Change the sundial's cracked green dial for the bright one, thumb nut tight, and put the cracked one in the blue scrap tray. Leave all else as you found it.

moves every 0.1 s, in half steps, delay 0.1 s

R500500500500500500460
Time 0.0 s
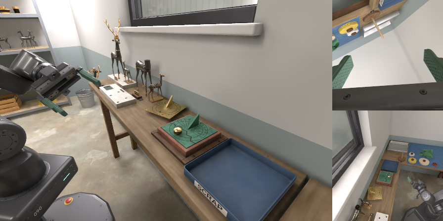C528 R442542348583529452556460572110e358464321

R513504501507508503460
R534510503519518506460
R555514507531530509500
R569518510541540512460
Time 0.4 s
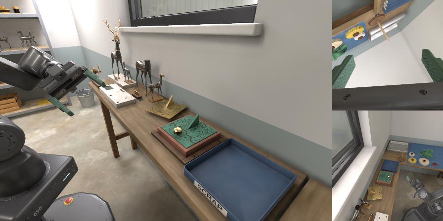C528 R447543349577536448564455563093e359463325

R577520511548546515461
R579522514549546514500
R579520514549546514500
R579520517548546515500
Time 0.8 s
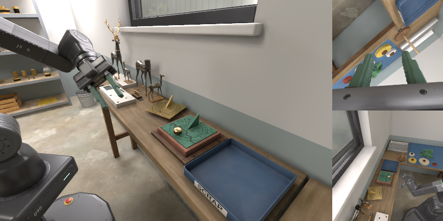C528 R464548351553563443583448520043e368461341

R578520520548546515500
R578520520548546515500
R577518518548546512500
R577516521548546512500
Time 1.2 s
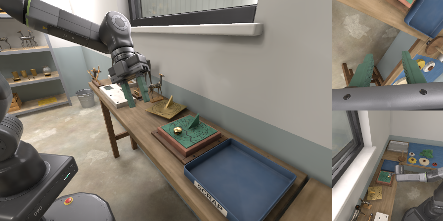C528 R481552355525586457587460471043e386462352

R578514523548544515500
R579514524548544515500
R572512522544542513500
R563510519539536509500
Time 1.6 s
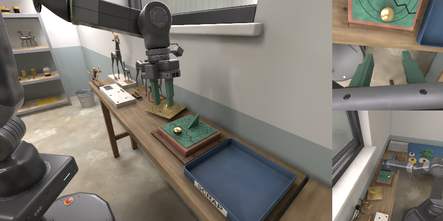C528 R499556360505599485573486433043e407467357

R541504512526524506500
R515500504
hold
hold
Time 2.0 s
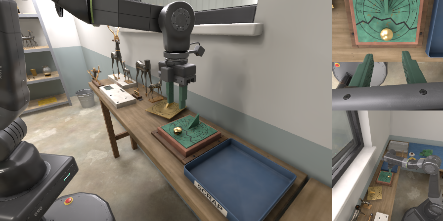C528 R506557363500600500563500422043e418472356

R497498500500500500500
hold
R499504498500502500500
R500518500500510500500
R501536502500520500500
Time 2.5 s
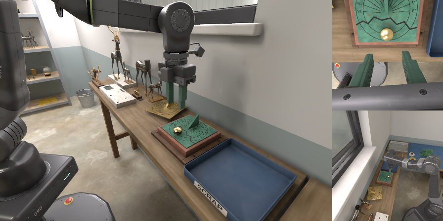C528 R506558363500600500562500421043e418472356

R502554503500528500500
R504566505500534500500
R505570506500536500500
R504564505499532498500
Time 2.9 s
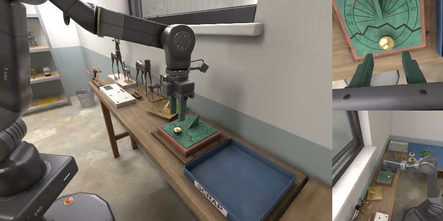C528 R507571364499600500543500410043e422474357

R501550502500522497500
R498540501502512499500
R497534500
R499530498
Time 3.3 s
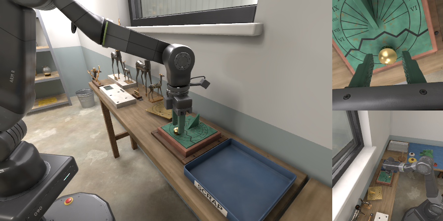C528 R508582364500600500529500404043e427477359

R499516498
hold
hold
R497498500500500500460
R497498500500500500460
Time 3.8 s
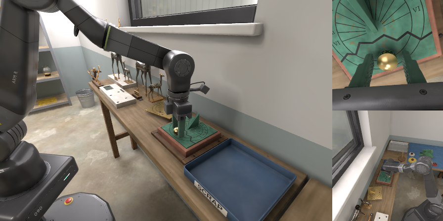C528 R508585364500600500529500404043e429478359

R499498498500500500460
R499498498
R499498498500500500471
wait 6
R499498498500454500500
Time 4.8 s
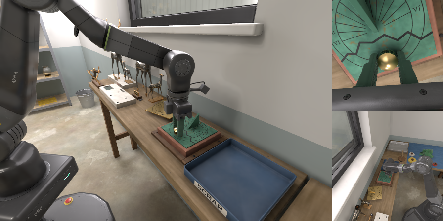C528 R508585364500600500529500404028e429479359

R499498498500408500500
R499498498500392500500
R499498498502390499500
R499498498502388499500
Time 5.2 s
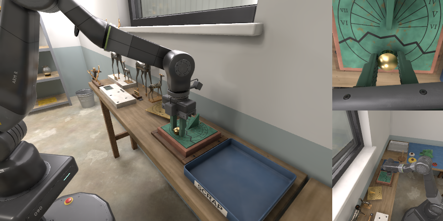C528 R508585364499600500574500433028e429479360

R499498498500388500500
R499498498499390498500
R499498498500390500500
R499498498500390500500
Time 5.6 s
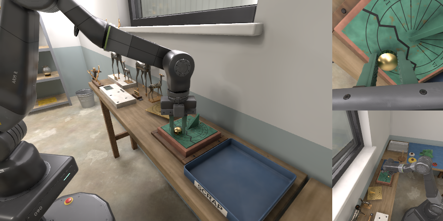C528 R508585365500600500600500509028e429479359

R502498499502390499500
R502498499502388499500
R502498499500388497500
R502498499500390497500
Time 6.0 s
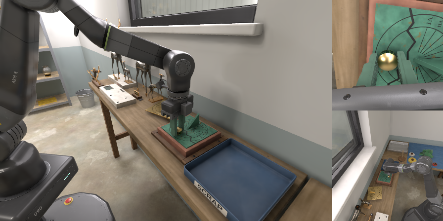C528 R507585364499600500560500580028e429479359

R502498499502398499510
R502498499502436499500
R502498499502476499500
hold
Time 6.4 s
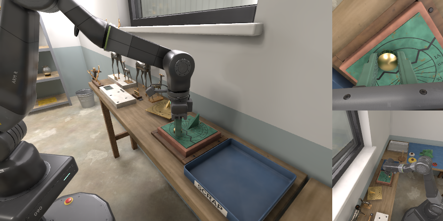C528 R507585364499600500497500600028e429479360

hold
hold
hold
hold
hold
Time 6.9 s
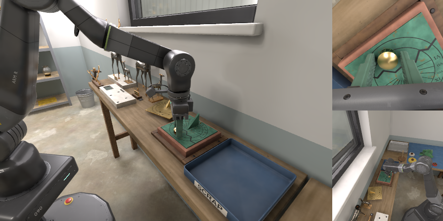C528 R508585364500600500495500600038e429479359

hold
R496498501
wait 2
R498498497
hold
R499498498499508498500
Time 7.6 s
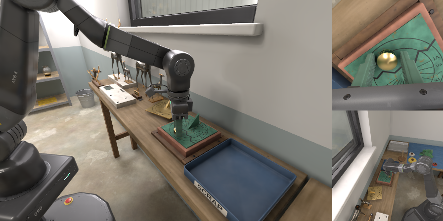C528 R508585364500600500495500600038e428478359

R497498500499546498500
R497498500500588500500
R497498500500606500500
R499498498500610500500
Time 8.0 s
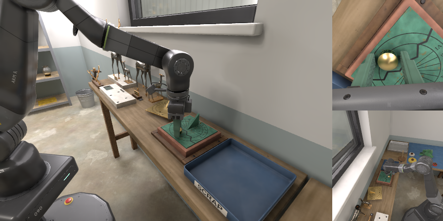C528 R507585364500600500529500596038e428478359

R497498500500610500500
R497498500500612500500
R497498500500612500500
R499498498500610500500
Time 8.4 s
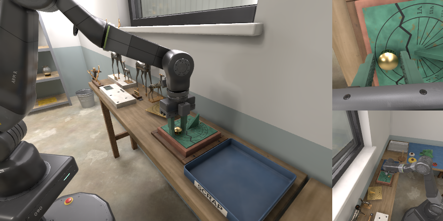C528 R507585364500600500590500543038e428478359

R499500498500610500500
R500500500500610500500
R497498500500612500500
R497498500500612500500
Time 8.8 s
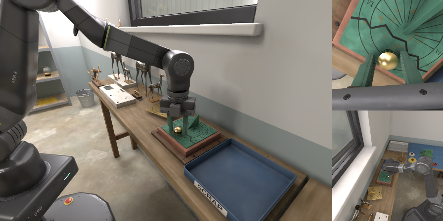C528 R508585364500600500593500462038e428478359

R499498498500610500500
R499498498500610500500
R499498498500610500500
R497498500500610500500
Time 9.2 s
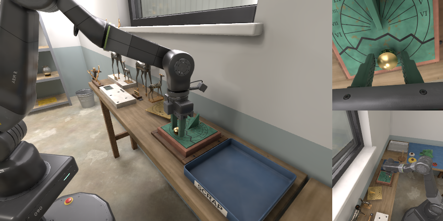C528 R508585364500600500534500406038e428478359

R497498500500612500500
R497498500500612500500
R499500498500610500500
R499500498500610500500
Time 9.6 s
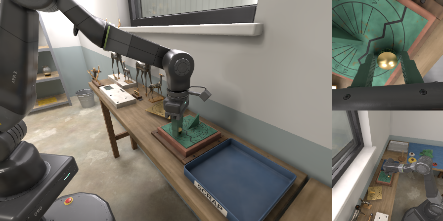C528 R507585364499600500453500412038e428478359

R500498500500612500500
R498498501499612498500
R497498500499610498500
R497498500500610500500
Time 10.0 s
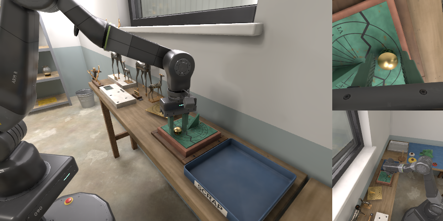C528 R508585364500600500403500476038e428478360

R499498498500610500500
R499498498500610500500
R499498498502612499500
R497498500500604500500
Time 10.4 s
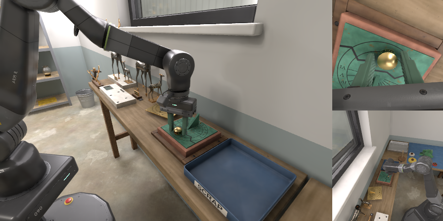C528 R508585364499600500417500556038e428478359

R497498500500564500500
R499498498499522498500
hold
R497500500500500500461
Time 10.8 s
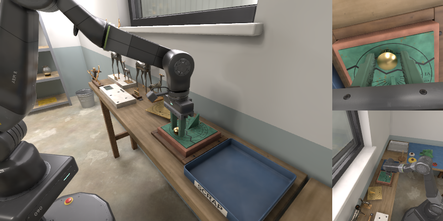C528 R508585364500600500454500589038e428478359

hold
hold
hold
hold
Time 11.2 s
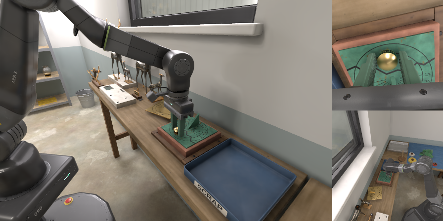C528 R508585364500600500454500589029e428478359

hold
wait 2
R497498500500454500500
R497498500500406500500
R497498500500390500500
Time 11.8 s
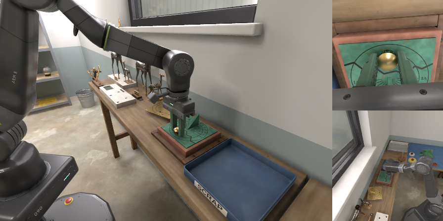C528 R508585364500600500434500575029e428478359

R497498500500390500500
R497498500500390500500
R497498500500388500500
R497498500500388500500
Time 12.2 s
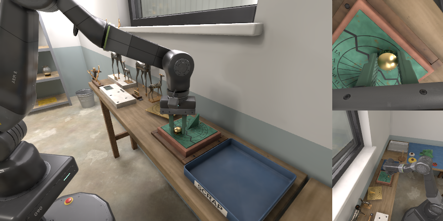C528 R508585364500600500400500502029e428478359

R497498500500390500500
R497498500500390500500
R497498500500388500500
R497498500500388500500
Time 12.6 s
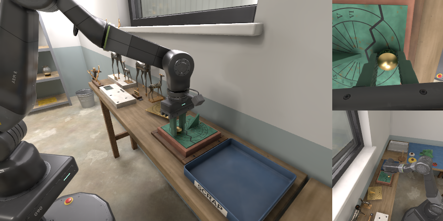C528 R508585364500600500432500427029e428478359

R497498500500390500500
R497498500500390500500
R497498500500388500500
R497498500500388500500
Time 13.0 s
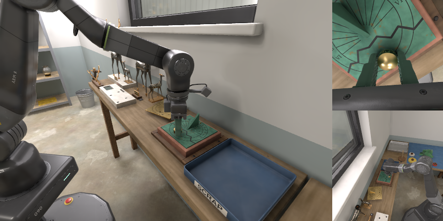C528 R508585364500600500508500400029e428478359

R497498500500390500500
R497498500500390500500
R497498500500388500500
R497498500500388500500
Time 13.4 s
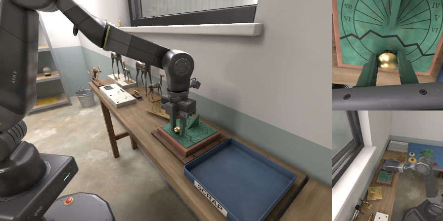C528 R508585364500600500580500439029e428478359

R497498500500390500500
R497498500500390500500
R497498500500388500500
R497498500500388500500
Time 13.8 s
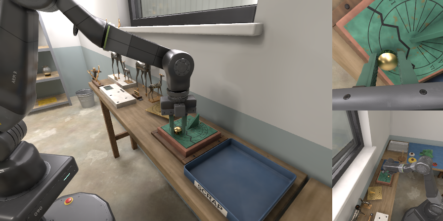C528 R508585364500600500598500518029e428478359

R497498500500390500500
R497498500500390500500
R497498500500388500500
R497498500500388500500
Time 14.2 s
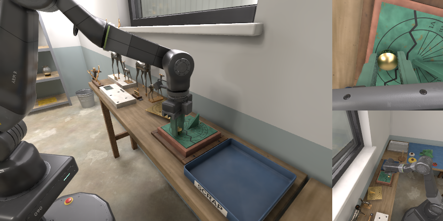C528 R508584364500600500552500585029e428478359

R497498500500398500510
R497498500500436500509
R497498500500476500500
hold
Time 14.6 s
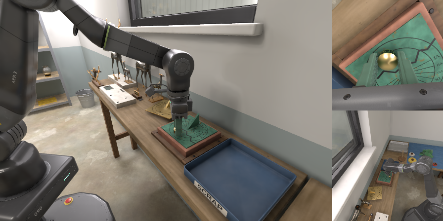C528 R507584364500600500495500600038e428478359

hold
hold
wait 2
R499498498500546500500
R499498498500594500500
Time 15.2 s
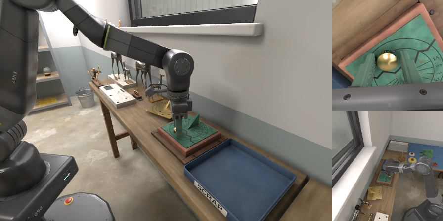C528 R507584364500600500499500600038e428478359

R499498498500610500500
R497498500500610500500
R497498500500610500500
R499498498500612500500
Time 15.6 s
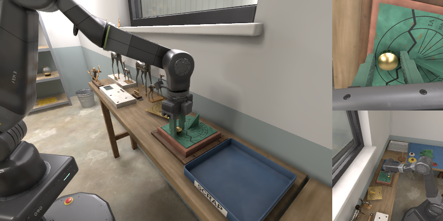C528 R507584364499600500572500569038e428478359

R499498498500612500500
R499498498500610500500
R497498500500610500500
R497498500500612500500
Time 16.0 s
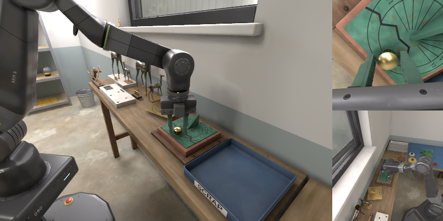C528 R507584364500600500600500493038e428478359

R498498501500612500500
R499498498500610500500
R499500498500610500500
R499500498500610500500
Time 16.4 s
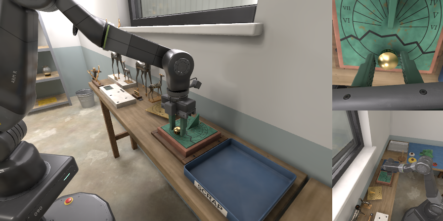C528 R508584364500600500561500421038e428478359

R497498500500610500500
R497498500500612500500
R497498500500612500500
R499498498500610500500
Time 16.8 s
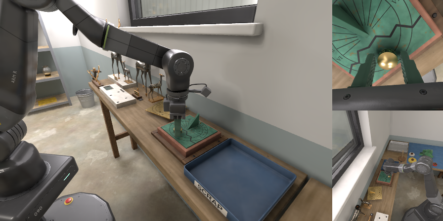C528 R507584364500600500482500402038e428478359

R499498498500610500500
R497498500500610500500
R497498500500610500500
R497498500502612499500
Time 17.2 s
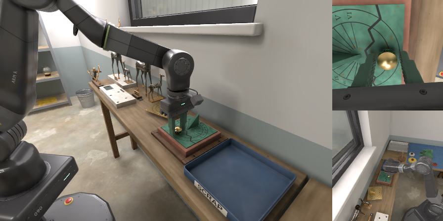C528 R507584364500600500415500447038e428478359

R499500498502612499500
R499498498500610500500
R499498498500610500500
R498498501500612500500
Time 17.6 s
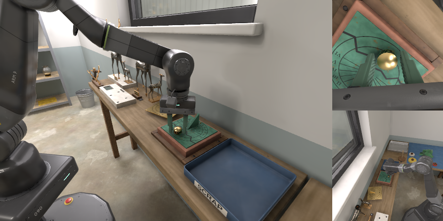C528 R507584364500600500404500527038e428478359

R497498500500612500500
R499500498500602500500
R499498498500564500500
hold
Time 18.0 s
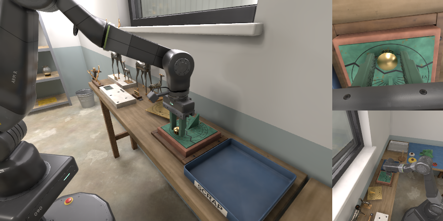C528 R508584364500600500450500587038e428478359

hold
R497498500500500500462
hold
hold
hold
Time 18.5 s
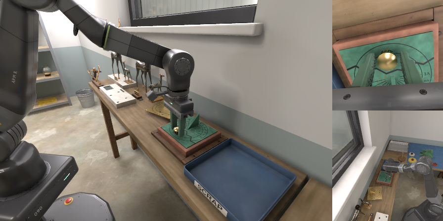C528 R507584364499600500454500589037e428478359

hold
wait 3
R498500501502454499500
R498500501502406499500
R498500501500390500500
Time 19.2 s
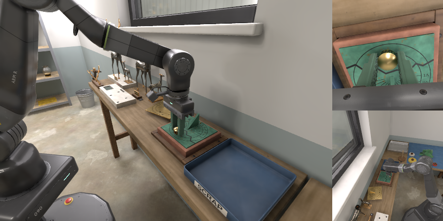C528 R507584364500600500442500582029e428478359

R498500501500390500500
R498500501502388499500
R498500501502388499500
R498500501500388500500
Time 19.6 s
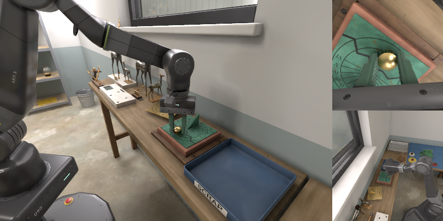C528 R508584364500600500401500513029e428478359

R497500500500388500500
R497500500500388500500
R496500501500390500500
R496500501500390500500
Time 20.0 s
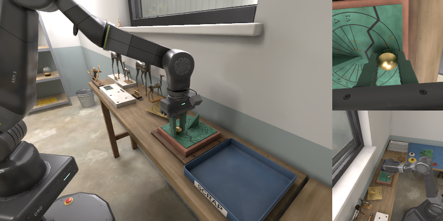C528 R508584364500600500425500434029e428478359

R496500501500388500500
R496500501501388502500
R496500501501390502500
R496500501500390500500
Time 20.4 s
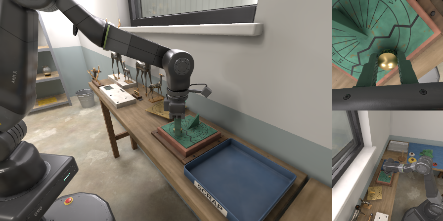C528 R508584364500600500498500400029e428478359

R497500500500388500500
R497500500500388500500
R497500500500390500500
R497500500500390500500
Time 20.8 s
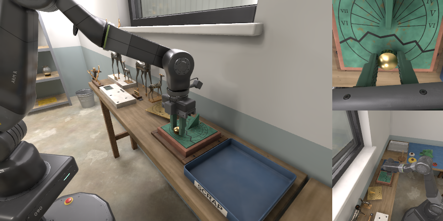C528 R508584365500600500573500432029e428478359

R497500500500388500500
R497500500500388500500
R497500500500390500500
R497500500500390500500
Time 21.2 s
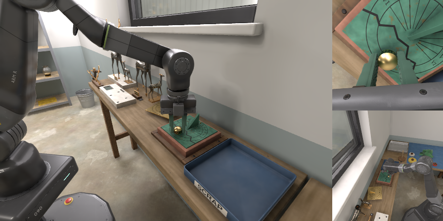C528 R508584365500600500600500508029e428478359

R497500500500388500500
R499500498500388500500
R499500498500390500500
R499500498500390500500
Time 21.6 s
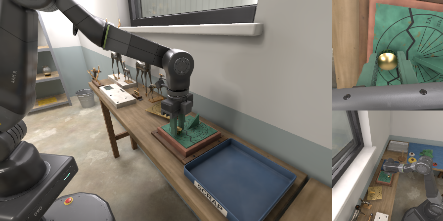C528 R507584365500600500561500580029e428478359

R499500498500396500510
R499500498500436500509
R497500500500478500500
R497500500500496500500
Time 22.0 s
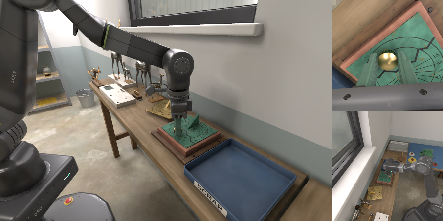C528 R507584364500600500496500600033e428478359

hold
R499496498
hold
hold
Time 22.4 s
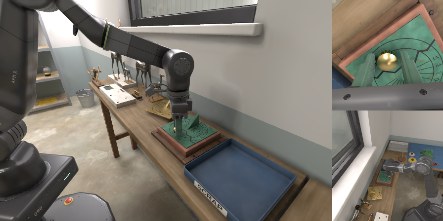C528 R507584364500600500494500600038e428478359

hold
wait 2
R498498501500546500500
R497498500500594500500
R499500498500610500500
